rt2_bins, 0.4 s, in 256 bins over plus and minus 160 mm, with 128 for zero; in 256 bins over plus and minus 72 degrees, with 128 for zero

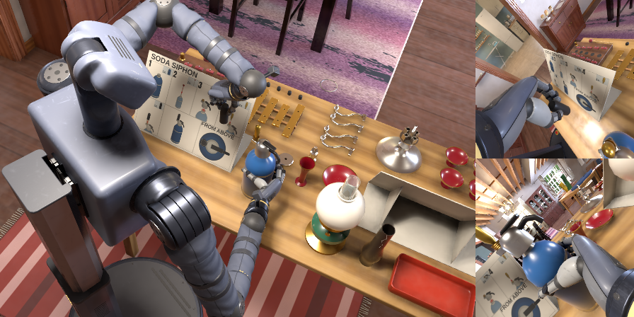R 519 -56 143, 36 92 -13, 93 -36 1, 95, tips 16 -11 123, 21 99 125, 4 98 125, -12 97 122, -26 93 108. L 468 84 339, -1 0 -100, 0 -100 0, 17, tips 15 -29 124, 23 -60 125, 6 -64 125, -10 -43 56, -22 -42 51. Base. Camera -195 -606 1392, 43 40 -81, 75 -65 8

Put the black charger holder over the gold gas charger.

0 128 128 128 128 128 128 44 128 128 128 128 127 129 128 128 128 128 128 128 128 128 128 156 75 165 129 128 133 248 128 129 128 128 128 128 128 128 128 128 128 128 128 128 128 128 128 128
